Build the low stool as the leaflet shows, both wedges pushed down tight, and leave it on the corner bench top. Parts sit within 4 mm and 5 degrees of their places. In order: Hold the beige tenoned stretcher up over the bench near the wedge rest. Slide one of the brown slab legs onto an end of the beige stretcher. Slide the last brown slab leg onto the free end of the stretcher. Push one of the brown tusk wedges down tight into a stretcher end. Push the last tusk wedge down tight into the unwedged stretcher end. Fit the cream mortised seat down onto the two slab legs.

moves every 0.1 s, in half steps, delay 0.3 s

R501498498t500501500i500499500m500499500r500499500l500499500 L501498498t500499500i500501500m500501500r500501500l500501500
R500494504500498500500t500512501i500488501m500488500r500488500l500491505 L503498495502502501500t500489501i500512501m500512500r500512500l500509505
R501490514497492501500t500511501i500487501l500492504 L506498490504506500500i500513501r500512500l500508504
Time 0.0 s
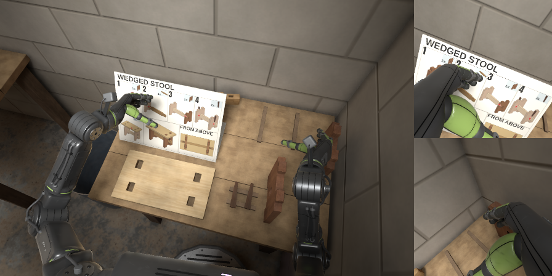C562 R566680344475561575596504529096t515488623i521606624m504606625r487607622l472604602e567716263 L448679368576564512527486405096t515512623i521394624m504394625r487393622l472396602e383689286

R501480535495484501500t500514501i500487501m500488500r500489500 L514498480508512502500t500486501i500513500m500512500r500512500
R500468556490478501500t500513500i500488500m500488500r500488500l501489503 L521496473511520504500t500487500i500512500m500512500r500512500l501511503
R500458572488472500500t500512500i500489500m500488500r500488500l500491502 L526496467516526505500t500487500i500512500m500512500r500512500l500512502
R501454579488468500500t500504500i500499500m500499500r500494500l500496501 L529498461519528504500t500495500i500505500m500510500r500510500l500506501
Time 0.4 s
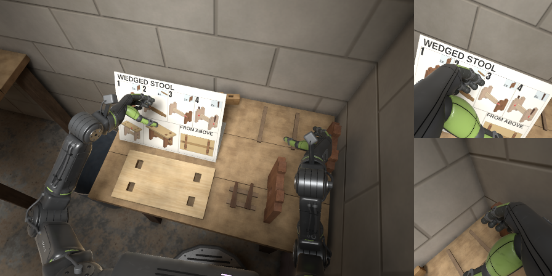C562 R566679346471562573594505532081t515499624i521593625m504596625r487596622l472596607e568715265 L449680367576564511524489404081t515502624i521407625m504405625r487404622l472404607e383690286

R499452582487464502500t501516499i500494500m500496500r500495500l499498499 L531498455519530504500t500496500i500504500m500505500r500505500
R498452584487464502500t500505500i500497500m500498500 L531496455518530506500t500496500m500501500r500503500l500501499
R498452584487466502500t501516498i500489499m500493499 L531496458518530506500t500486499i500508500m500502500r500501500
R499454582486468501500t499494500i500501500m500497500 L530498460518530506500t500497500i500503500
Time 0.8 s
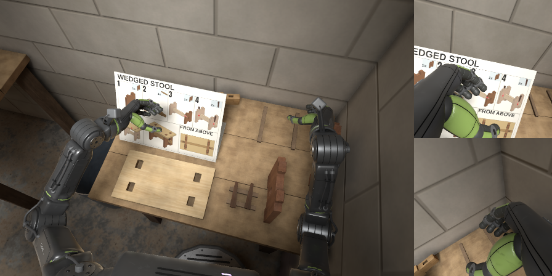C562 R565670362456568559585510552061t515510624i521585626m504586625r488584622l473583611e570704280 L455679360575566504505501400057t515490624i521418625m504418625r488418622l473416610e381691283

R497460572488470500500 L526498464516526505500t500502500i500499500m500501500
R497466561493476500500 L522496471512520503500
R498476543496484500500t500496500 L516496477509516501500
R498484527496490500500 L510498483506510501500
